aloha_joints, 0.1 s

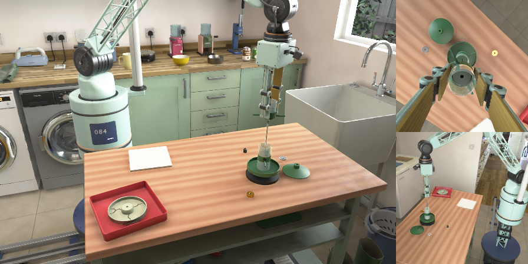R joints -39 42 75 0 63 7, 730 572 283, 0 0 -100, 53 -85 0, 49. Torso joints 165. Camera 1646 1 703, -85 28 -44, 31 95 0
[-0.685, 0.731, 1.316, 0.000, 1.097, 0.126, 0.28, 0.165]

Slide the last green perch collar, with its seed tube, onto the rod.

[-0.685, 0.752, 1.349, 0.000, 1.043, 0.126, 0.22, 0.164]
